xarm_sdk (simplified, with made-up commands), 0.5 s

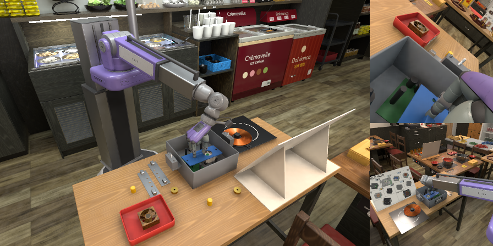R 699 -76 59, 4 0 -100, -24 -97 -1, 14, tips 16 20 122, 16 65 123, 7 33 70, -8 28 65, -17 31 57. Base. Camera 1161 -621 668, -59 60 -54, 71 70 0
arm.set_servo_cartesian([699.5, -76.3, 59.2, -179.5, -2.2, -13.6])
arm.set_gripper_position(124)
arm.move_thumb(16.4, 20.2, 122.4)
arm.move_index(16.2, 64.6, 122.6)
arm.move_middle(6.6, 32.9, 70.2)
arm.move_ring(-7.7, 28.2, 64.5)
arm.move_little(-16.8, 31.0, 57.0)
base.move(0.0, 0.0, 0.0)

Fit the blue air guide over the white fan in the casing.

arm.set_servo_cartesian([699.7, -77.9, 57.7, -175.6, -1.1, -15.0])
arm.set_gripper_position(0)
arm.move_thumb(18.0, 39.4, 117.4)
arm.move_index(18.3, 48.0, 118.6)
arm.move_middle(6.6, 32.9, 69.9)
arm.move_ring(-7.9, 28.3, 62.8)
arm.move_little(-16.2, 31.0, 57.8)
